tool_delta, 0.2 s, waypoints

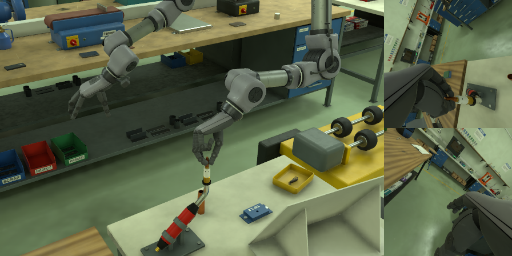R -341 671 1287, -15 99 0, -93 -15 -33, 96, tips 15 -12 123, 26 105 124, 5 106 125, -16 106 122, -40 102 103. L 45 655 986, -3 90 -43, 100 0 -6, 3, tips 15 -37 124, 21 -57 126, 5 -52 125, -11 -40 66, -27 -38 59. Camera 1685, 0 49 87, 100 0 0

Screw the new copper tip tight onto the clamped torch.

R500500500 L500500500500500500497t505466481i498521491m500514490r500500498l500500498
